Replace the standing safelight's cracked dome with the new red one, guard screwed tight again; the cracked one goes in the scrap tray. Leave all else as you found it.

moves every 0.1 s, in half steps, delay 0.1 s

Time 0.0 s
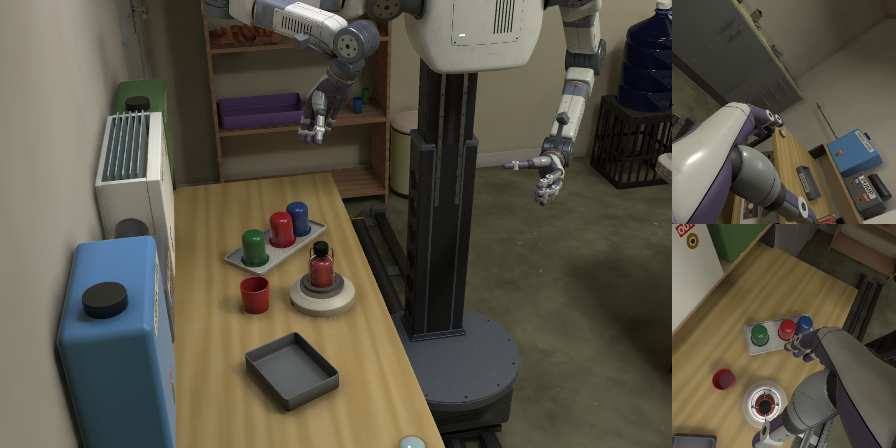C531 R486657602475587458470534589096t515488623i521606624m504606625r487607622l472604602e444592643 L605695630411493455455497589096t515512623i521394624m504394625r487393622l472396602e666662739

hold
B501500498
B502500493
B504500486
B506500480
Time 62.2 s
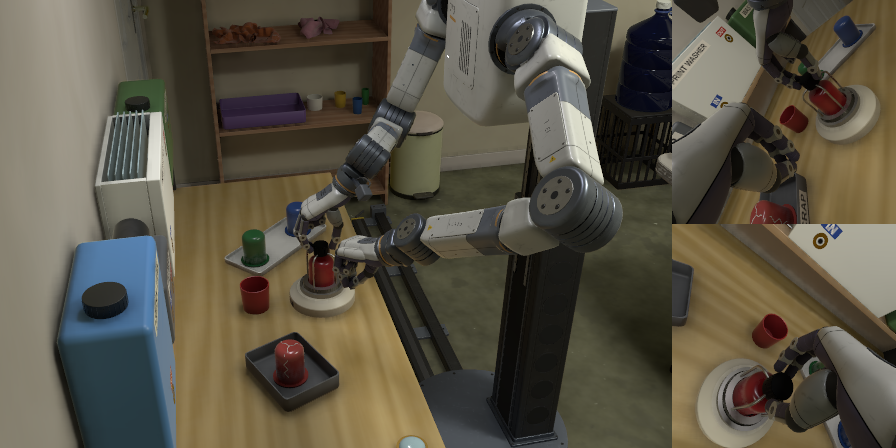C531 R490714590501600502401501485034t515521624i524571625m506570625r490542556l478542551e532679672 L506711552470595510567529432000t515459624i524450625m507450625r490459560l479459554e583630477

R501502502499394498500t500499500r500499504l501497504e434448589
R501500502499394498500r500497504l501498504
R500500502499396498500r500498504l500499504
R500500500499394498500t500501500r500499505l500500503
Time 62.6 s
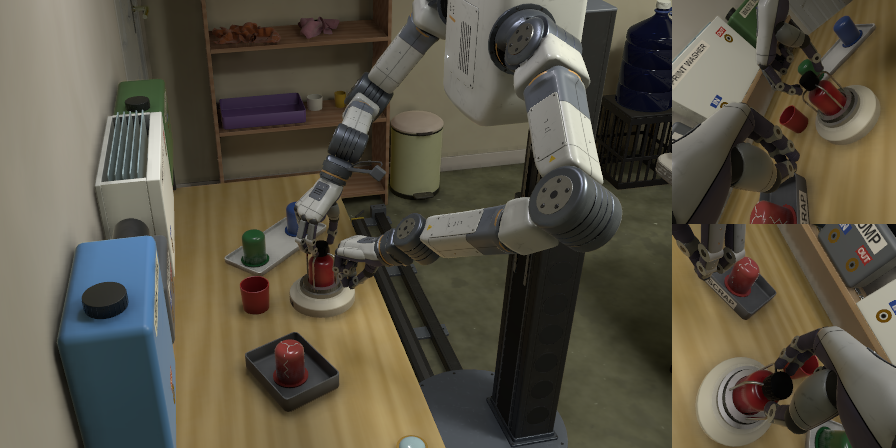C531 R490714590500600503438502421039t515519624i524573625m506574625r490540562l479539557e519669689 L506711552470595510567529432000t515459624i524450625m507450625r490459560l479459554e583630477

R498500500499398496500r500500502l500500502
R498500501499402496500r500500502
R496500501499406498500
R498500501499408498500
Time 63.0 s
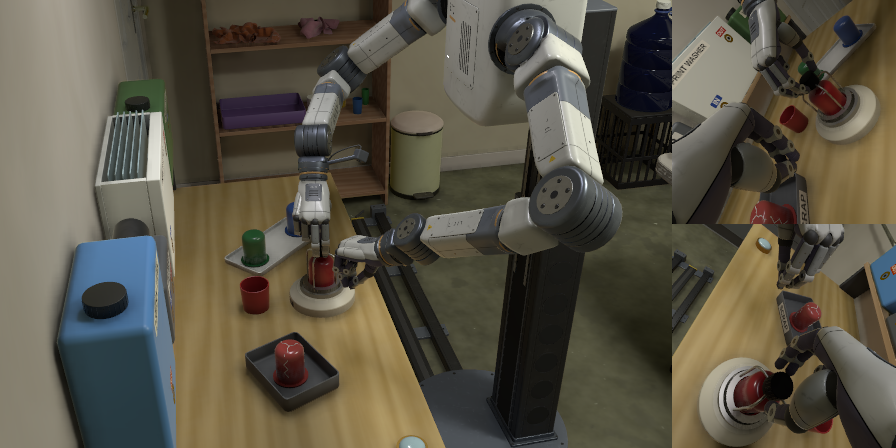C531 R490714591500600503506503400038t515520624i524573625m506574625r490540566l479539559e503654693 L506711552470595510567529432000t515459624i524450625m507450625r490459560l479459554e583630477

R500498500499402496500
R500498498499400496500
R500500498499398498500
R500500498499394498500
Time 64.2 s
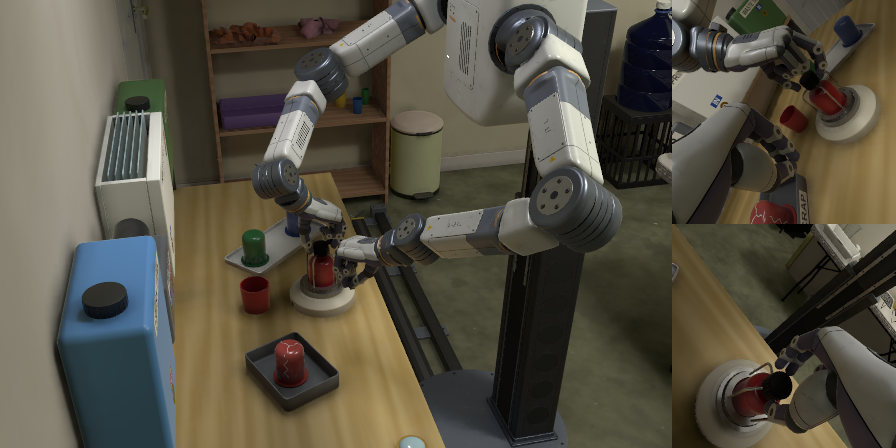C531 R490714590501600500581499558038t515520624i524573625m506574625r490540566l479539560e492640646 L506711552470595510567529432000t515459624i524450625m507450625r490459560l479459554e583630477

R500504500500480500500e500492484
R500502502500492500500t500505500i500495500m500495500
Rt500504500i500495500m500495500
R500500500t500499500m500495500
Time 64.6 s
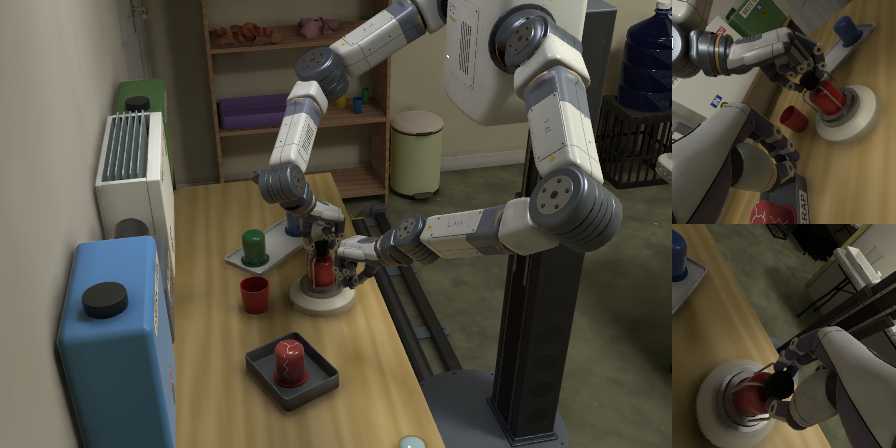C531 R490715591501600501572499569029t515525624i524568625m506568625r490540566l479539560e492639642 L506711552470595510567529432000t515459624i524450625m507450625r490459560l479459554e583630477

Ri500495500m500495500
R498502500500516500500t501505499i499498499m500499499
R498502500500542502500t501512498i499495499m500496498r500501498l500500498
R498502500500574502500t502518496i498493498m500493497r500500497
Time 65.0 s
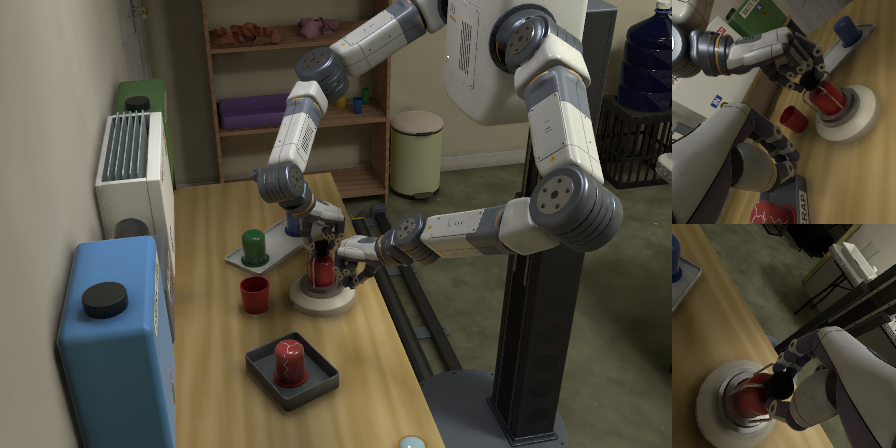C531 R490715591500600501578499563027t515525624i524566625m506567625r490540566l479539560e492639643 L506711552470595510567529432000t515459624i524450625m507450625r490459560l479459554e583630477

R500502500500596502500t502518496i499491498m500491497l501500497
R500502500500608502500t502517495i499490497r500500497e496522587
R500502500500610502500m500490497r500500497l501501498
R500502500500614502500t502517495m500491497l500500498
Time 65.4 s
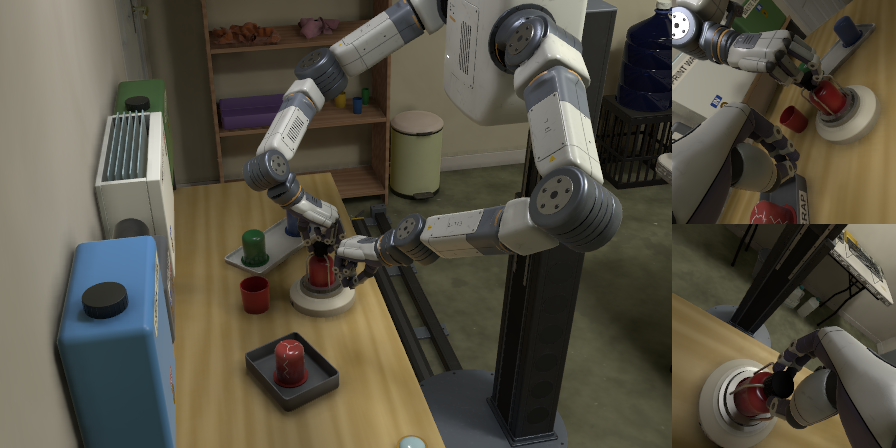C531 R490715591500600502600500499024t514527624i524566625m506566625r491540562l479539556e491643656 L506711552470595510567529432000t515459624i524450625m507450625r490459560l479459554e583630477

R500502500500614502500r500500497l500500498e515522610
R498502500500612502500
R498502501500612502500t502518495r500500497l500501498
R500502500500612502500
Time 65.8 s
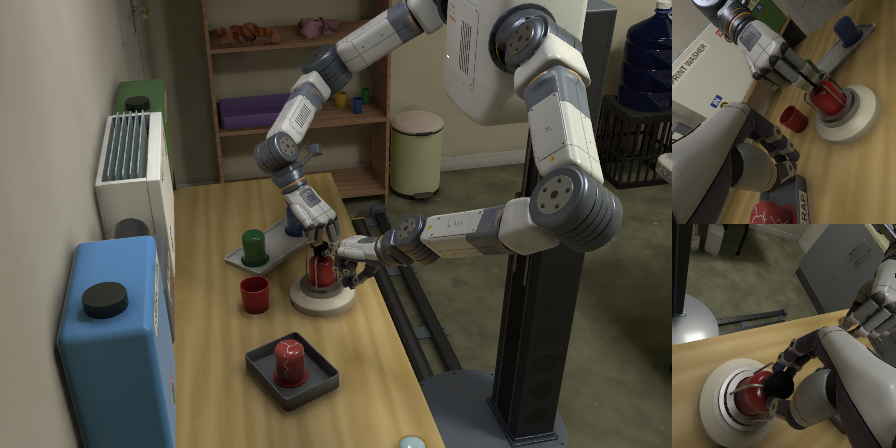C531 R490715590500600502569502427024t514526624i525565625m507566625r491540559l479540554e494647677 L506711552470595510567529432000t515459624i524450625m507450625r490459560l479459554e583630477

R502502500500608502500e561552572
R500502500500606502500t503518495r499501499l500501498e593584549
R500502500500604502500e596586527
R500502500501606504500
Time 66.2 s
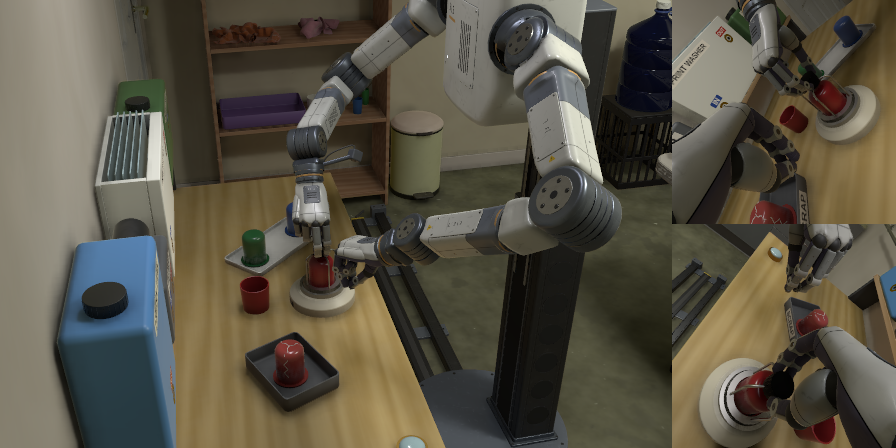C531 R490715590501600502498502400024t514526624i525565625m507566625r490540557l479541552e506657692 L505711552470595510567529432000t515459624i524450625m507450625r490459560l479459554e583630477

R500502500503608503500r500501499l500501499
R500502500501606502500
R500502500501590502500
R500502500501566502500i498492498r500502499
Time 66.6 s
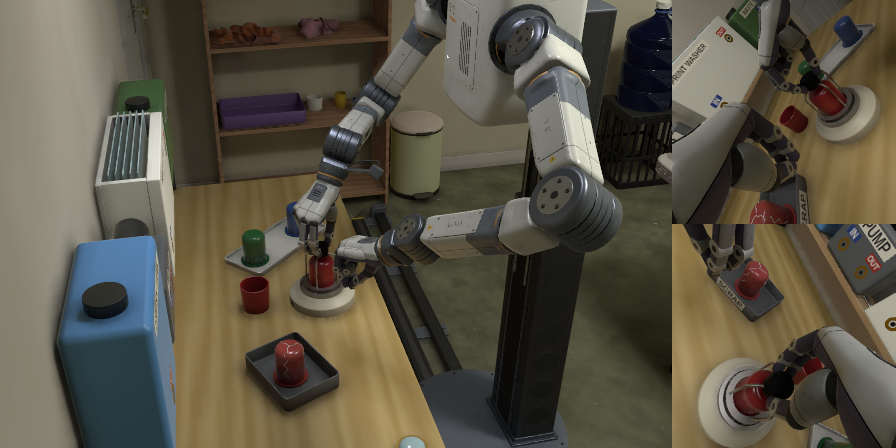C531 R490715591501600501431501428024t515526624i525565625m507566625r490541556l478542551e524672690 L506711552470595510567529432000t515459624i524450625m507450625r490459560l479459554e583630477

R500500500502534500500
hold
hold
hold
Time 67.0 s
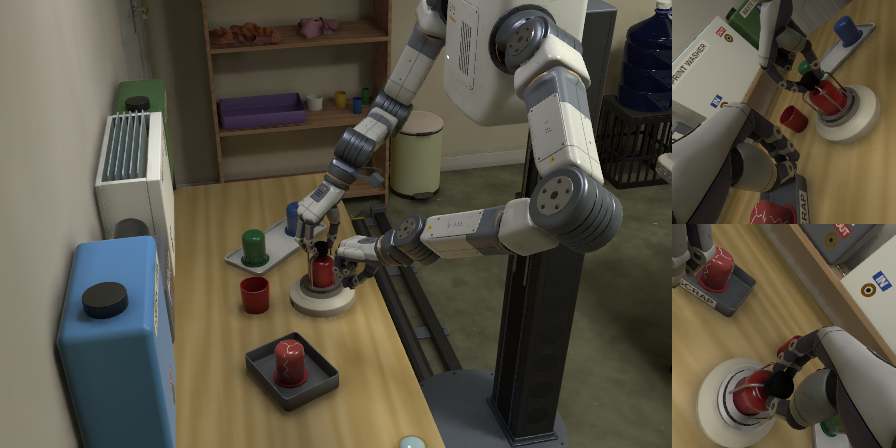C531 R490715591501600501417501445024t515526624i524565625m506566625r490543556l478542551e532677684 L506711552470595510567529432000t515459624i524450625m507450625r490459560l479459554e583630477

R500502500502496500500t502516496i499493498m499493497
R500500500502492500500t501507499i499497499m500497499
R500498500500478500500t500499500i500501500m500501500
R500494500500468500500t500497500i500503500m501503500
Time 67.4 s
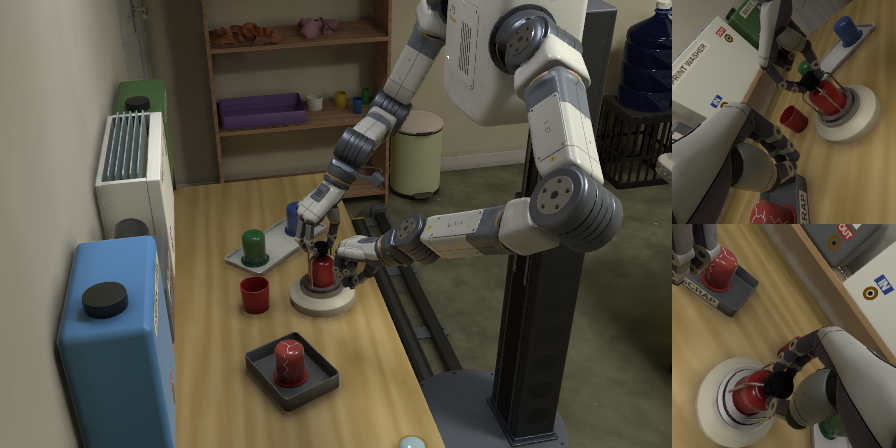C531 R490715591501600502419502441025t516525625i524566625m506566625r490543556l478542551e531677684 L506711552470595510567529432000t515459624i524450625m507450625r490459560l479459554e583630477

R500494500500474500500t499495500i500504500m500505500
R500496500500486500500t499494500i500506500m500507500r500498504l500498503
R502502499500480498500t500497500m500505500
R500508500500470498500t500508500i500496500m500495500r500498510l501497508 L500502502
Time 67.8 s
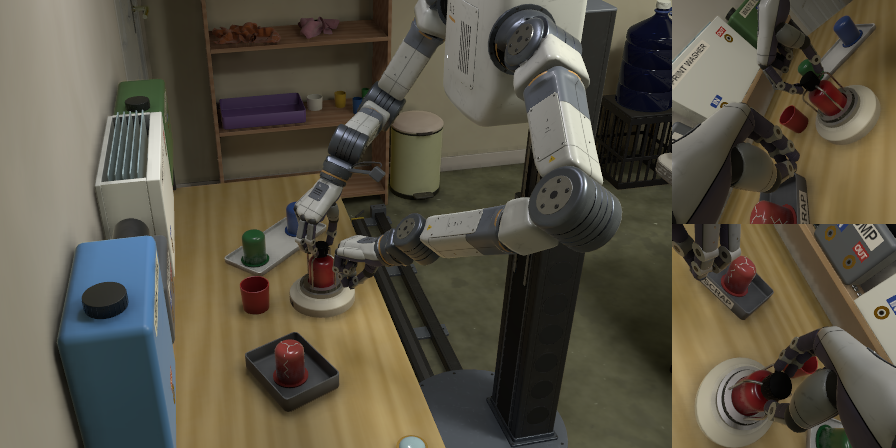C531 R490714591500600502430501429037t515520625i524572625m506572625r490542558l478541552e527674687 L506711552470595510567529432000t515459624i524450625m507450625r490459560l479459554e583630477

R498506501500474500500t500508500i500495500m500495500 L497512512504506501500
R498502500498486500500t500507500m500495500 L496522524508512502500
R500500500t500502499i500495500m500495500 L495536540511520505500
Rm500495500 L491548553515526508500
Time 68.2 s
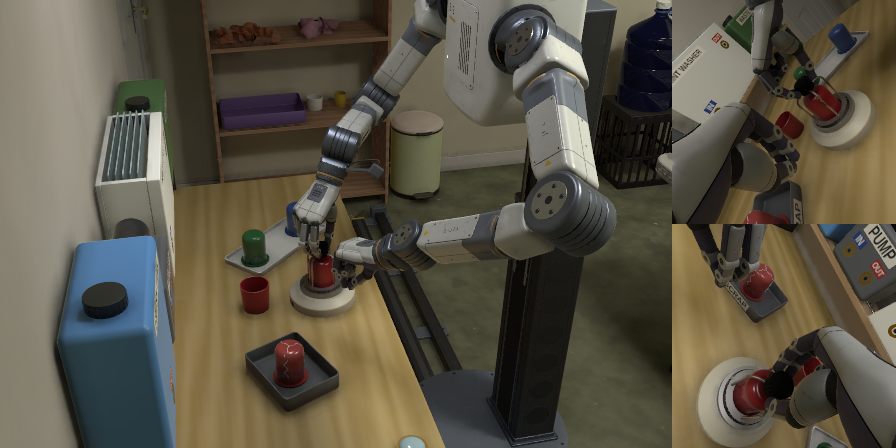C531 R490715591501600502442502419028t515524625i524568625m506568625r490540566l479539559e523672690 L505714556469594515563532429000t515459624i524450625m507450625r490459560l479459554e582633478

R500500500500500500500t500503499i499500500m500499500 L490556561517530508500
R500502500500502500500t500510498i499498499m500498498r500500499 L489560563519530509500
R500500500500518500500t501515497i499496499m500496498r500500497l500501498 L488560561517526508500e473570551
R500500500500536500500t501518496i499494498m500494497l501500497 L489562555513522505500e472566555
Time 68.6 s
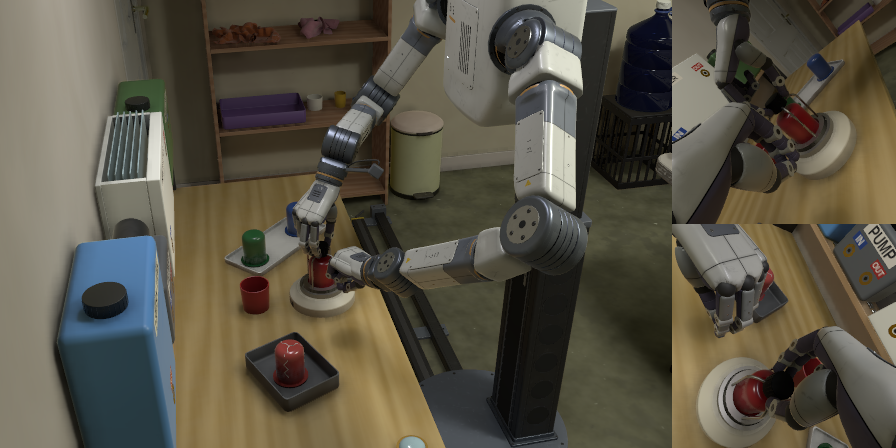C531 R490715591501600502441502420026t515525624i524567625m506567625r490541566l479539559e524672690 L503726569469589533544545422000t515459624i524450625m507450625r490459560l479459554e576646485

R500500500500556500500t502516496r500500497l501501497 L488560540508514502500
R500500498501566502500i499493498m499493497r500500497l501501497 L486554523
R499500498501562502500r500500497 L491542510
R498500500501552502500r500500497l500500498e531522456 L497530503
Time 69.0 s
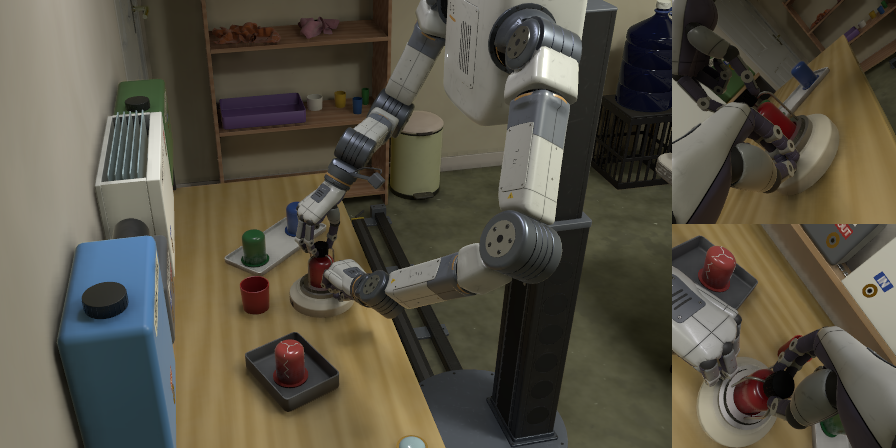C531 R490715591501600502414502449025t513527624i524566625m506567625r490541562l479540555e532677683 L500738577471587540537549421000t515459624i524450625m507450625r490459560l479459554e571657496

R498502500500544500500t505515496m500493498r500500497l500500498
R498504500500542500500
R498506501502540500500t508515497m500492498r500501497l500501498
R497506503502540500500
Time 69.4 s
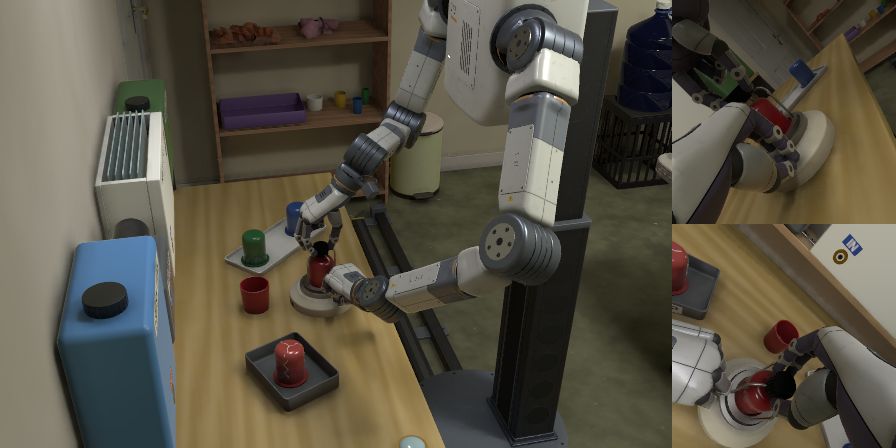C531 R490715590501600501402501479024t510527624i525565625m506568625r490540559l479540553e539681675 L501739577470586541537550421000t515459624i524451625m507450625r490459560l479459554e571659497

R497506503502540500500t510515496i498496499m499491497
R497506503502540499500t511515496r499501499l500501499
R497506503502540499500
R498506501502538499500t513515496i498495499r499501499
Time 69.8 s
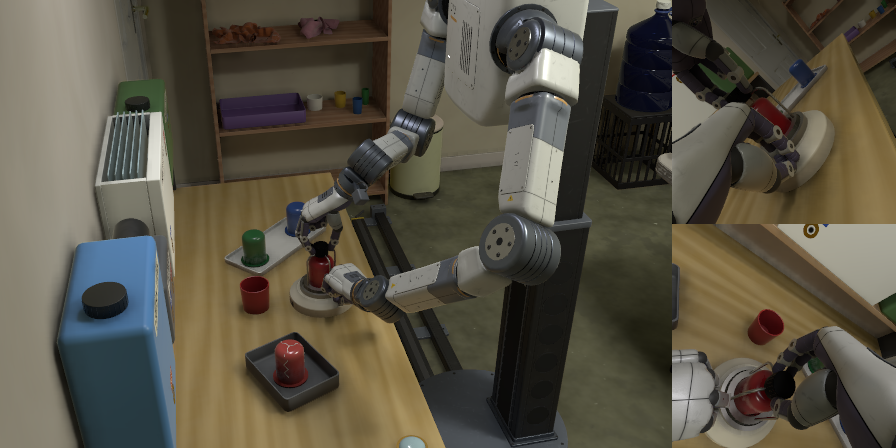C531 R490715590501600501400501507024t510527624i525565625m506567625r490542557l479541551e544683666 L501739577470586541537550421000t515459624i524451625m507450625r490459560l479459554e571659497

R497506503502526500500e506500477
hold
Rt504514496i498497499r500501499
L498508501
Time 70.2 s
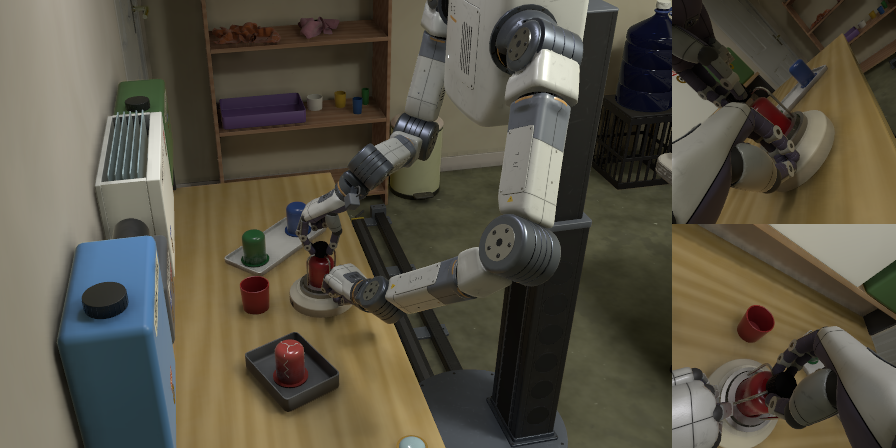C531 R490715590500600501402500521023t517528624i524563625m506568625r490542556l478542551e545683661 L501739577471586541537550421000t515459624i524451625m507450625r490459560l479459554e571659497

hold
R498506508500492498500t502507499i499498500m500495499
R498506508500478498500t501500500i501500500m500499500r500499500
R500504508502470499500t500498500i501502500m500502500 L500498498
R499502506502474499500t499496500i500504500m500505500 L504482491
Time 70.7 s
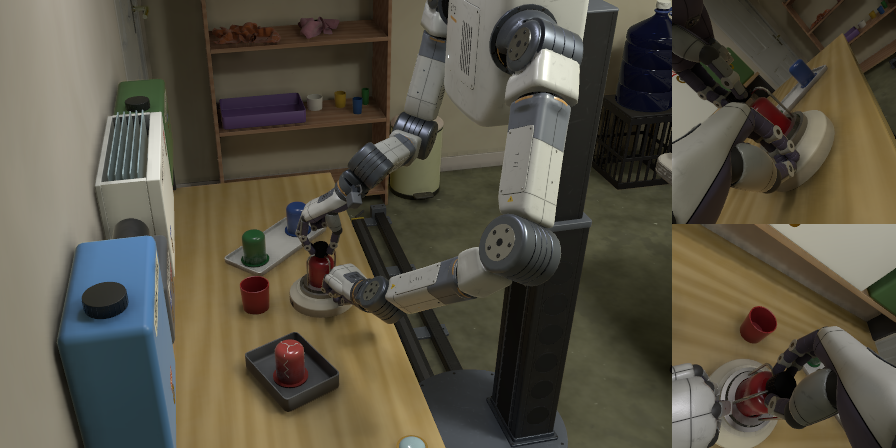C531 R490715590500600501401500514024t518527624i524564625m506568626r490543556l478542551e545683663 L501739577470586541537550421000t515459624i524451625m507450625r490459560l479459554e571659497

R499490504500482498500t498490500i500512501m500511500r500499502l500499501 L509454478496496499500
R500472502t497482500i501522501m500515500r500499504l501497503 L516428459492488498500
R498452508500492498500i499517500l501498505 L517420446489480495500t501500500i500498500m500498500r500500501l501501501
R491436520500486500500t498492500i499508500r500499506e472490522 L515424436485474492500t500514502i501484503m501483503r500500502l500500502
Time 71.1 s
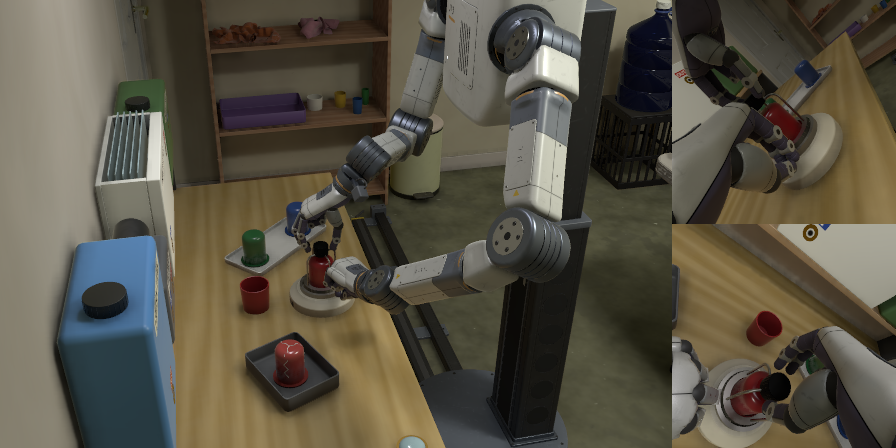C531 R490713591501600501400501501046t517516625i525577626m506579626r490541558l478540552e543683667 L502731572470588537540547421000t515459624i524450625m507450625r490459560l479459554e574652491

R482442541500476500500t499499500m500501500l500500502 L511434437483470492500t500529502i502469502m502468502r500502503l500500503
R474458559500468500500r500500504l500500502 L509440438481468491500t500533500i500468500m500467500r500502504l500500503
R472474567500464500500r500500502 L506450448485472492500m499478498r500501503
R472478565500464500500r500500502l500500502 L503460460489480495500i498489498
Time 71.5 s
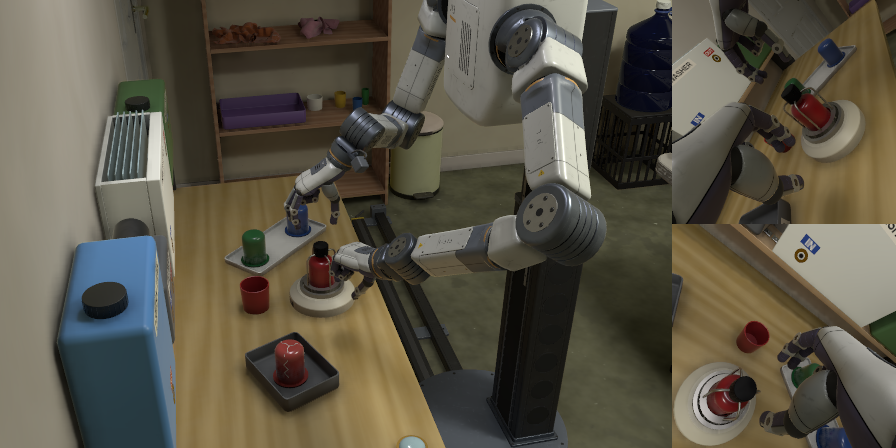C531 R487702598500600502401501486061t515509625i524585626m506584626r490540564l478539556e537681676 L505717558469593520559535427046t515483626i525423627m508422627r490460563l479460557e580636480

R477482554500470500500r500500502 L504476476492488498500r500499501l500501501
R483488539500478500500l500500502 L500492490496494499500r500499501
R488492524500486500500
Rl501500501 Ll500500501
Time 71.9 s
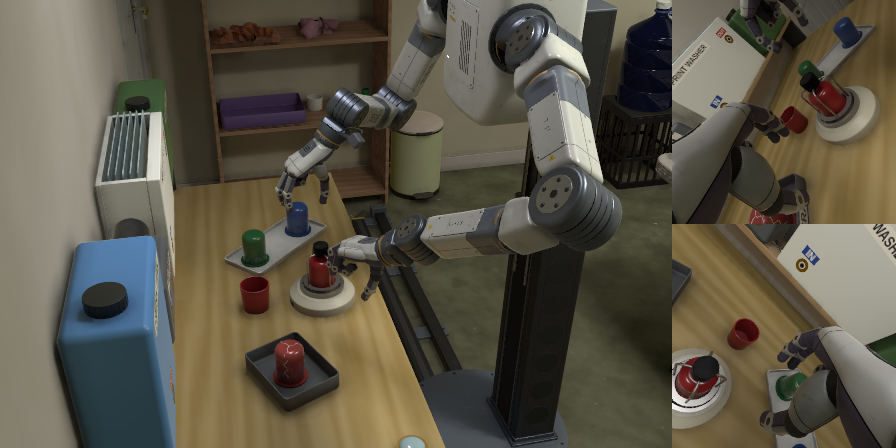C531 R482698610500600502407500464060t515509625i524585626m506584626r490540566l478539558e534676692 L506711552469595511567529432067t515495624i523412625m507412625r490460565l478461559e583630477

R498500501500498500500 L500500500
hold
hold
hold
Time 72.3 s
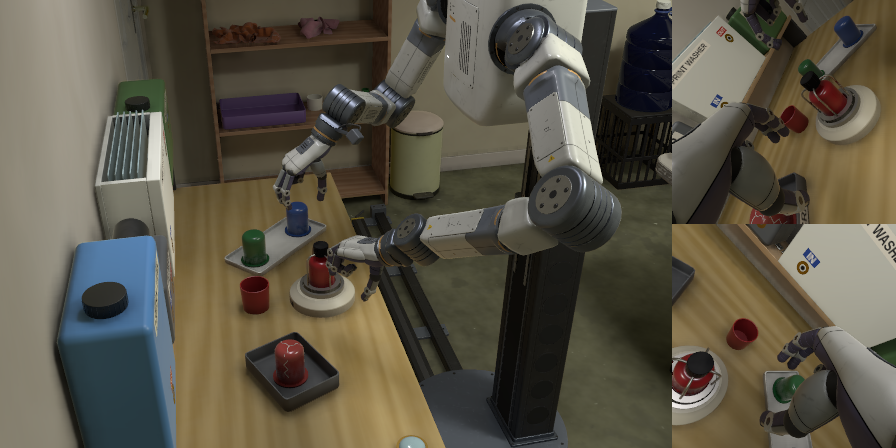C531 R481697611500600502408500461060t515509625i524585626m506584626r490540566l479539559e533675694 L506711552470595511567529432068t515495624i523412625m507412625r490460566l478461560e582630477

hold
hold
hold
hold
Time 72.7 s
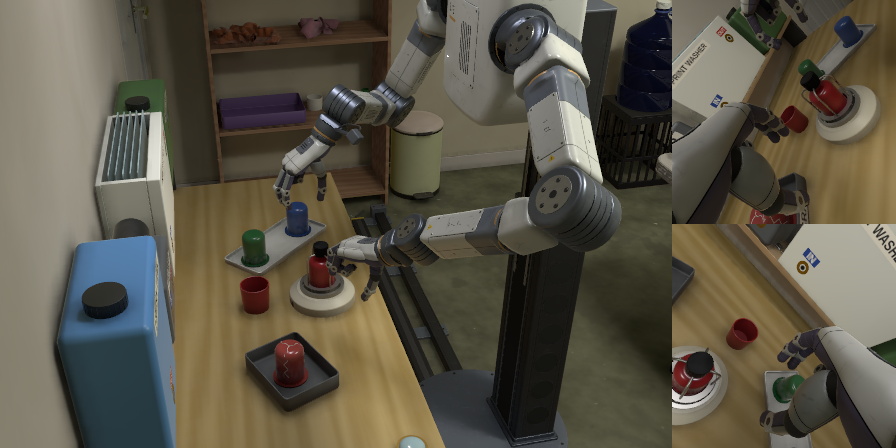C531 R481697611500600502408500461060t515509625i524585626m506584626r490540566l479539559e533675694 L506711552470595511567529432068t515495624i523412625m507412625r490460566l478461560e582630477

hold
hold
hold
hold
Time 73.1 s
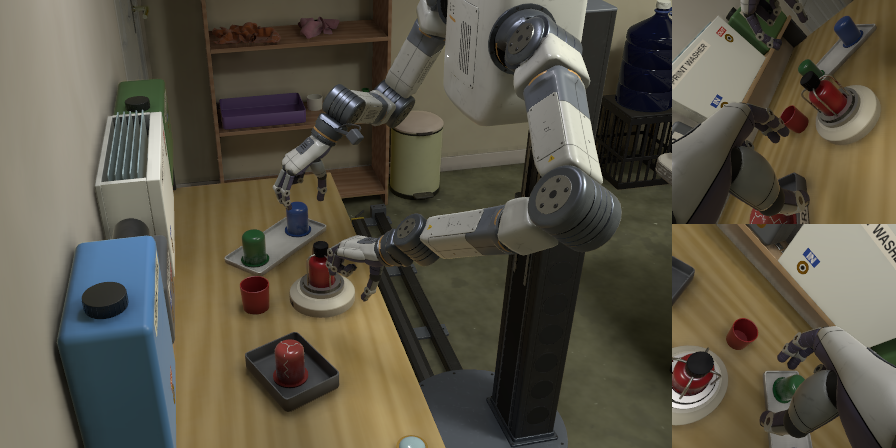C531 R481697611500600502408500461060t515509625i524585626m506584626r490540566l479539559e533675694 L506711552470595511567529432068t515495624i523412625m507412625r490460566l478461560e582630477

done
